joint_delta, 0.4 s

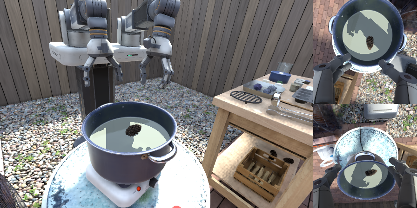R joints 11 97 4 2 -89 -101, 499 -252 1034, 14 0 -99, 0 100 0, 112, tips 0 -65 145, 12 64 146, -12 64 147. L joints -24 97 236 9 -86 36, 667 -153 1061, 9 -22 -97, -98 -21 -4, 64, tips 0 41 146, 12 -40 147, -12 -39 146. Torso joints 715. Camera 1060 -517 1239, -63 64 -44, 67 73 9

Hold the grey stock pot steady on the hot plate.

done
